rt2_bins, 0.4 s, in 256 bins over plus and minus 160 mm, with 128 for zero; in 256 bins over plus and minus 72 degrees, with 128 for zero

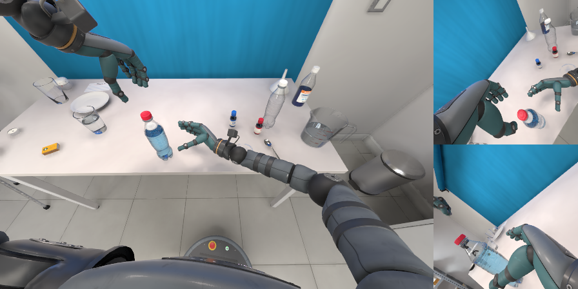R 453 198 124, -29 96 0, 96 29 3, 96, tips 15 -13 123, 21 106 124, 4 106 125, -12 107 122, -28 104 102. L 429 280 317, 0 0 -100, -98 21 0, 56, tips 15 -11 124, 21 -82 125, 4 -82 125, -13 -83 122, -27 -85 110. Camera 128 14 530, 60 10 -80, 16 -99 0

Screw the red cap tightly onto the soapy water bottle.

0 131 121 128 128 128 128 0 128 128 128 128 128 128 128 128 128 128 128 128 127 128 128 128 128 128 128 128 128 106 128 128 128 128 128 128 128 128 128 128 128 128 128 128 128
